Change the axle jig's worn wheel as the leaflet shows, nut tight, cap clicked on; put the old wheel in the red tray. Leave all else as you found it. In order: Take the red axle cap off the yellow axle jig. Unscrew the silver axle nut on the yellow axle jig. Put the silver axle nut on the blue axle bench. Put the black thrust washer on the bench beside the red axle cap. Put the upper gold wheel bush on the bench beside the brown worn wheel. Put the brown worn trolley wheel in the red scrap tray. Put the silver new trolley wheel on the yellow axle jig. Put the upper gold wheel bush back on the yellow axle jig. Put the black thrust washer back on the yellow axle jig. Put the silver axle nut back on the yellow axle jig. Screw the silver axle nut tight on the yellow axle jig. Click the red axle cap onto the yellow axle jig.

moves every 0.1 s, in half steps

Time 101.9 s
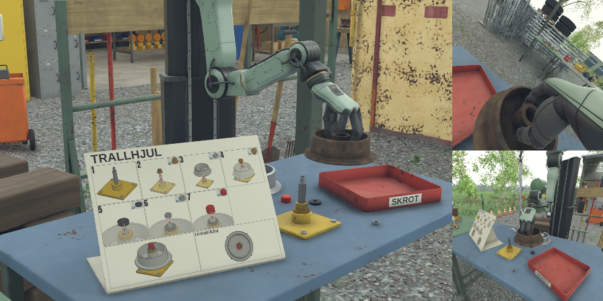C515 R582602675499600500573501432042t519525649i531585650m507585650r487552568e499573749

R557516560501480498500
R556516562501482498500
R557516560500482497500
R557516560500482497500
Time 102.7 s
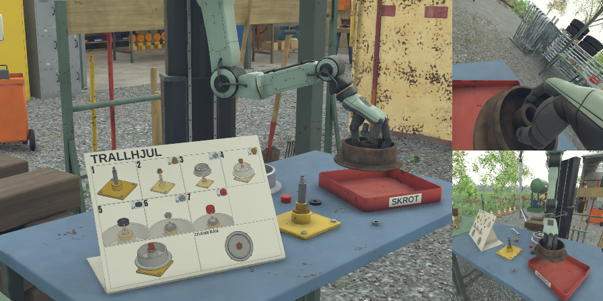C515 R607615702499600500590501456042t519525649i531585650m507585650r487552568e503572751

R555514556500482497500
R544518545500486497500
R529522532501490498500
R514522515
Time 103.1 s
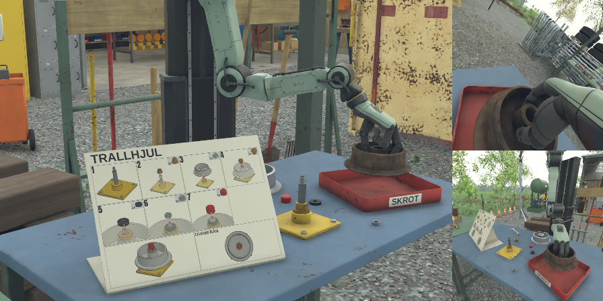C515 R616621711499600500594501465041t519525649i531585650m507585650r487552568e508572751

R502520504
R498508499
hold
hold
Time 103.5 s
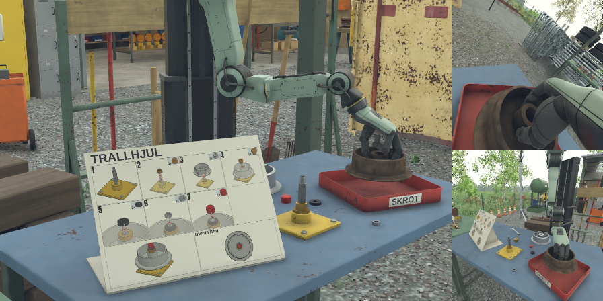C515 R616625711500600500594500465041t519525649i531585650m507585650r487552568e508572751

hold
R497490500t503540487m501481492
hold
R496488502
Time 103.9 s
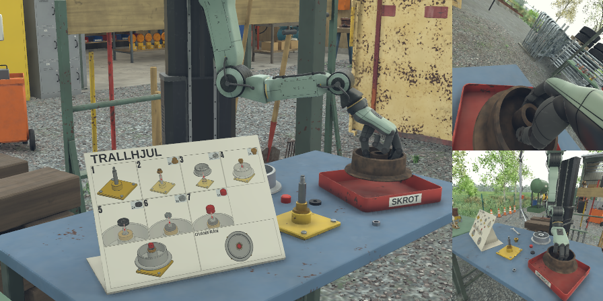C515 R616625711500600500594500465042t519524649i532585650m508585650r487552568e507572751

hold
R496488502
hold
hold
hold
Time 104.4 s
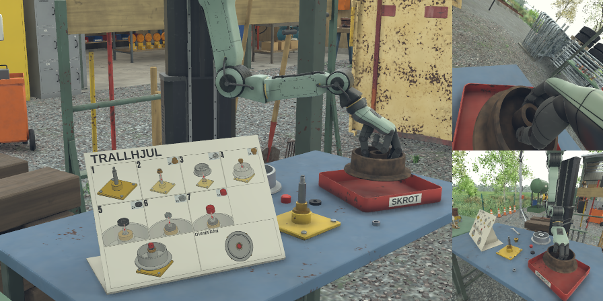C515 R616624711500600500594500465042t519524649i532585650m508585650r487552568e507572751

R502500494
R504514488
R500526490
R498532496
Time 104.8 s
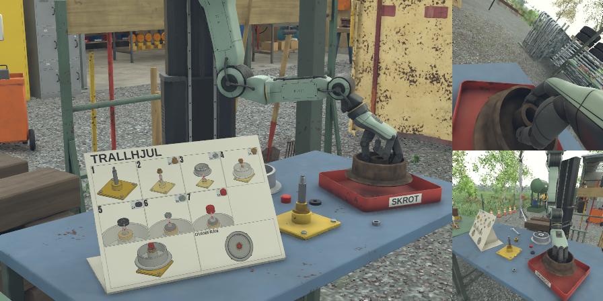C515 R617629709500600500594501465042t519524649i532585650m508585650r487552568e508571751

R497534500
R499530502
R499522502
R499514502
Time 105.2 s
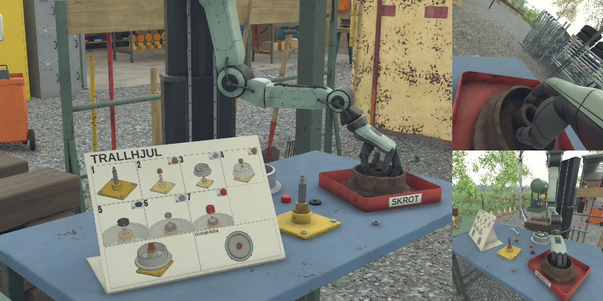C515 R617638709499600500594501465042t519524649i532585650m508585650r487552568e509571750

R498508499
R498506499t505540487
R497500500
hold
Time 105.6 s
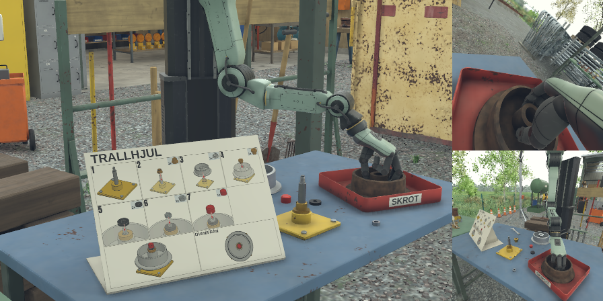C515 R617641709500600500594500465042t519524649i532585650m508585650r487552568e509571750

hold
R497506500t502521496i498489498m500490497
Rt500501500i500500501m500499500
R496506502t500499500i500501500m500501500
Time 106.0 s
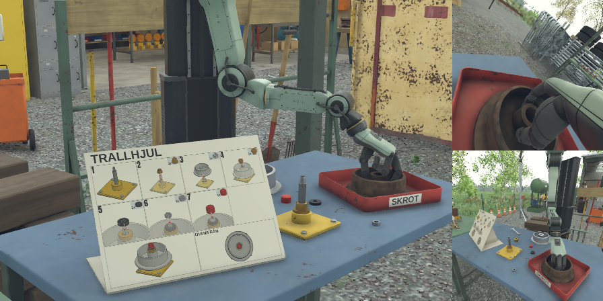C515 R617641709500600500594500465043t519523649i532586651m508586650r487552568e509571750

hold
Ri500500499m500501500
Rt500499500i500501500
Rt500496500i500505500m500504500r500500501
